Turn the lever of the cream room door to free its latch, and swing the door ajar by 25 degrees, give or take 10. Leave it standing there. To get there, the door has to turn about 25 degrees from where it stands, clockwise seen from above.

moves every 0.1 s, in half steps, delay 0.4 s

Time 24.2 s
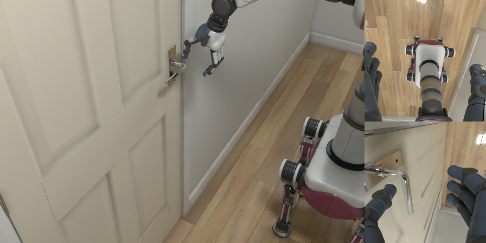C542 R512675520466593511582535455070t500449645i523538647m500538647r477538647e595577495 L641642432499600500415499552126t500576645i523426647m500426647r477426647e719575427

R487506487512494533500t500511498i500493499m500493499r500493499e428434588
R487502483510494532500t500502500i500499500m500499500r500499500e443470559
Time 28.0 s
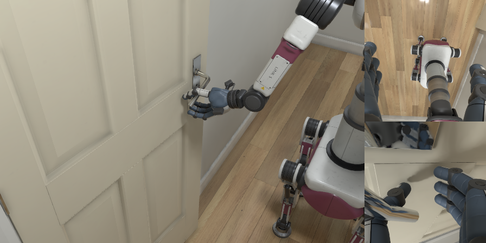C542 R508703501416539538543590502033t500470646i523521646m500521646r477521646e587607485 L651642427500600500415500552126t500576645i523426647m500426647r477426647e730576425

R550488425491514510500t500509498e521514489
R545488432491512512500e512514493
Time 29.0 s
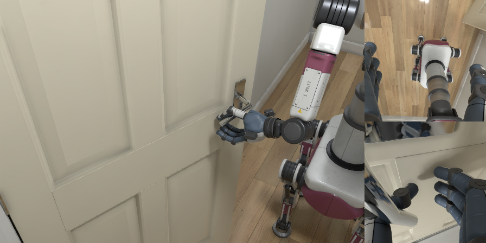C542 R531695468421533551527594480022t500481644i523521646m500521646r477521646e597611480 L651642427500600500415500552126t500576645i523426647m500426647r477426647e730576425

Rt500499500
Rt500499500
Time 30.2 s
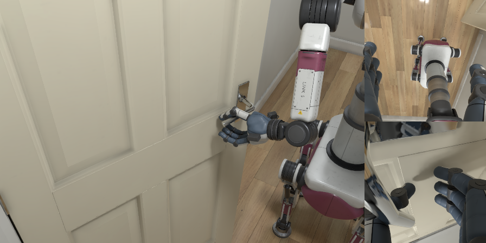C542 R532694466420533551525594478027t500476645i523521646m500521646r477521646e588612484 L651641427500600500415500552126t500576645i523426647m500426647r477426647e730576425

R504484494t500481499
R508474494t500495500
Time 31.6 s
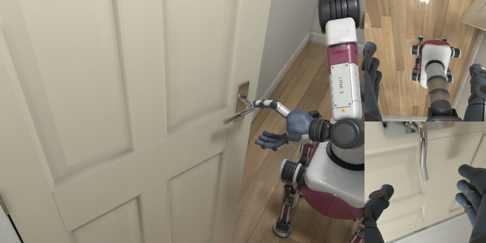C542 R555676448424532557523595477092t500444645i523554647m500554647r477554647e599610480 L651642427500600500415500552126t500576645i523426647m500426647r477426647e730576425

hold
hold
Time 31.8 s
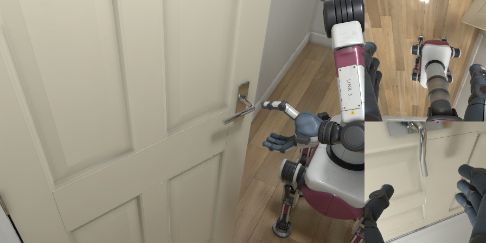C542 R559674445425532558523595477092t500444645i523554647m500554647r477554647e602612478 L651641427500600500415500552126t500576645i523426647m500426647r477426647e730577425

hold
hold
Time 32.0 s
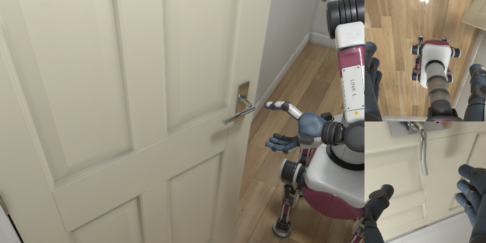C542 R560674444425532558523595477092t500444645i523554647m500554647r477554647e604613478 L651641427500600500415500552126t500576645i523426647m500426647r477426647e730576425

R500500500
hold
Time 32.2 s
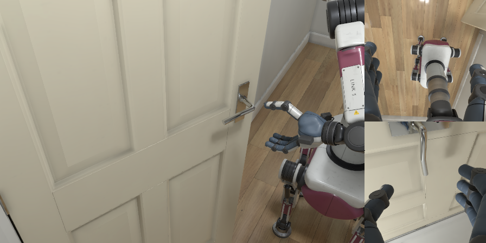C542 R560674444425532558523595477092t500444645i523554647m500554647r477554647e604613478 L651642427500600500415500552126t500576645i523426647m500426647r477426647e730576425

hold
hold
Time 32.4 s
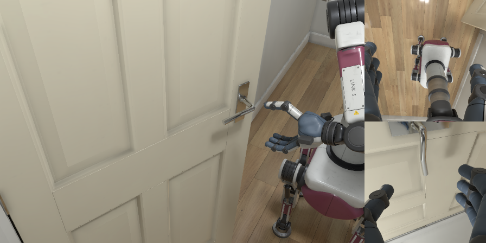C542 R560674444425532558523595477092t500444645i523554647m500554647r477554647e604613478 L651642427500600500415500552126t500576645i523426647m500426647r477426647e730576425

hold
hold
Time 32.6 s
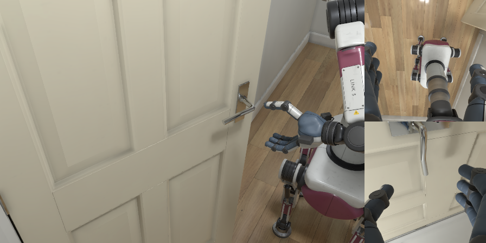C542 R560674444425532558523595476092t500444645i523554647m500554647r477554647e604613478 L651642427500600500415500552126t500576645i523426647m500426647r477426647e730576425

hold
hold
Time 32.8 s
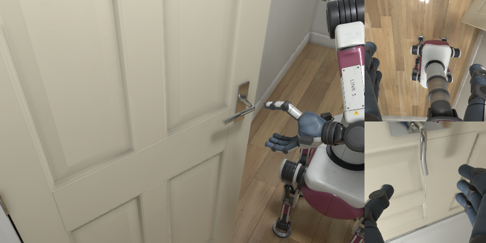C542 R560674444425532558523595476092t500444645i523554647m500554647r477554647e604613478 L651642427500600500415500552126t500576645i523426647m500426647r477426647e730576425

done
